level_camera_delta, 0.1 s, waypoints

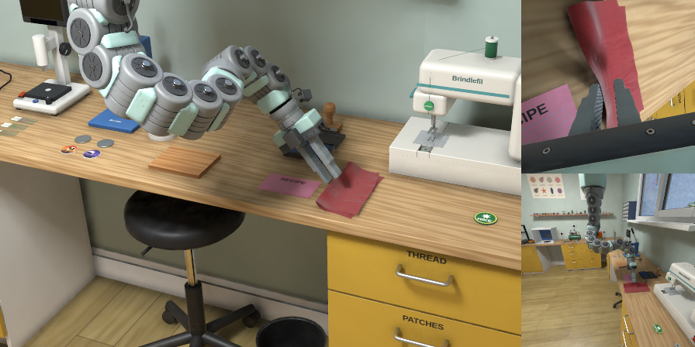R 109 955 1687, 56 79 -27, 71 -62 -34, 18. Camera 996, -2 49 87, 100 5 0

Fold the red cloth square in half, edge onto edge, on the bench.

R496464498507501515540
